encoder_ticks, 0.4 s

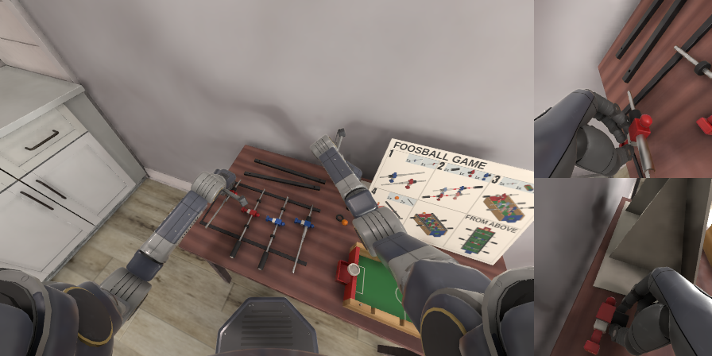R joints 11 48 -37 41 -12 -97 139, 597 -327 48, 29 -17 -94, -50 -86 0, 6, tips 15 31 124, 16 60 125, 6 44 67, -9 40 60, -20 38 55. L joints 44 28 -74 89 5 -63 8, 538 161 51, 11 27 -96, -93 36 0, 7, tips 13 -35 123, 24 -58 125, 7 -55 124, -10 -41 58, -20 -38 54. Torso joints 648. Base. Head 0 53. Camera 109 0 701, 60 0 -80, 0 -100 0
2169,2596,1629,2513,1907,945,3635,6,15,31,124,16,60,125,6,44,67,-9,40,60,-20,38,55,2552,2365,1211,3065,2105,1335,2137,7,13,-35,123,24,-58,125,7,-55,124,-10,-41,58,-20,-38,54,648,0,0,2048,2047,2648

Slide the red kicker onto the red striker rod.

2169,2595,1629,2514,1907,945,3635,0,16,39,122,17,52,123,6,44,68,-10,40,60,-20,38,55,2601,2301,1170,3072,1988,1411,2144,0,17,-58,114,22,-45,120,6,-46,119,-10,-41,57,-19,-38,54,648,0,0,2048,2046,2648
